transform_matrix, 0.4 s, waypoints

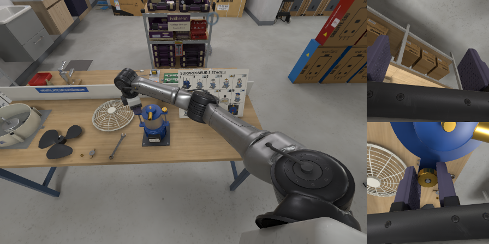R 641 -421 234, 0 -1 -100, -80 61 0, 25. L 580 193 589, 1 -2 -100, -56 -83 1, 94. Base. Head -62 52. Camera 195 -66 803, 29 -54 -79, -88 -47 0
right matrix: -0.606 -0.796 -0.001 0.641 -0.796 0.606 -0.006 -0.421 0.005 -0.002 -1.000 0.234; gripper: 0.025
left matrix: 0.831 -0.556 0.014 0.580 -0.555 -0.831 -0.024 0.193 0.025 0.012 -1.000 0.589; gripper: 0.094
base: 0.000 0.000 0.000
head: -1.086 0.912

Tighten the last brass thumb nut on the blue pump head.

right matrix: -0.776 -0.631 -0.003 0.640 -0.631 0.776 -0.005 -0.421 0.005 -0.002 -1.000 0.234; gripper: 0.040
